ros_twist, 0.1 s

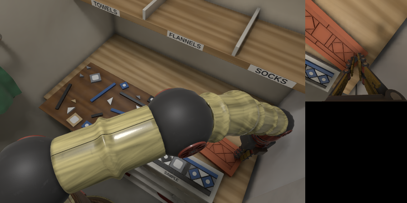R 635 -462 49, 0 1 -100, 56 -83 -1, 10. Base. Camera 193 -290 845, 49 27 -83, 52 -85 3

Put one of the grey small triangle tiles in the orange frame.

twist: {linear: {x: -0.004, y: 0.017, z: 0.005}, angular: {x: 0.00, y: 0.00, z: 0.00}}
gripper: {position: 0.008}
cmd_vel: {linear: {x: 0.000, y: 0.000}, angular: {z: 0.00}}
